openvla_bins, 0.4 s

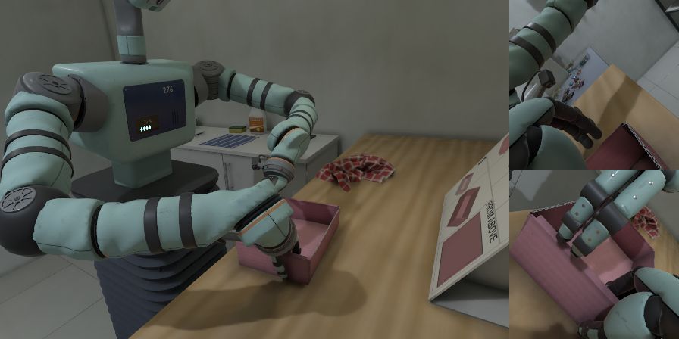R 54 187 531, 8 94 34, 48 -34 81, 3, tips 13 39 104, 18 54 105, 4 54 105. L 6 124 573, -4 99 14, 49 -10 87, 44, tips 12 -11 105, 18 -68 105, 3 -68 105. Base. Camera 376, -8 -94 -34

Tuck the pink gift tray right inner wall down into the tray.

128 128 128 128 128 128 0 128 128 128 128 128 128 128 128 128 130 127 134 128 126 127 138 128 128 128 128 128 128 128 128 128 128 128 128
